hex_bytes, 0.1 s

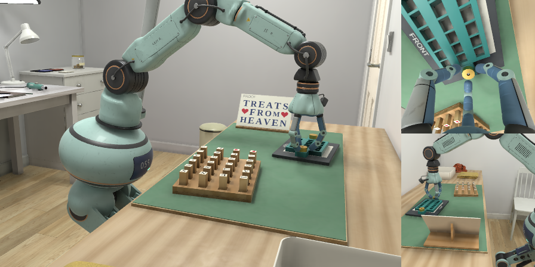R 298 292 1061, 1 100 -1, 21 -1 -98, 34, tips 0 -25 147, 22 12 147, -21 13 147. Base. Camera 345, 1 24 97, 100 -3 0

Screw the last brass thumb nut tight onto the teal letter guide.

80080080080380558CC28800800800800800800800800800800800800
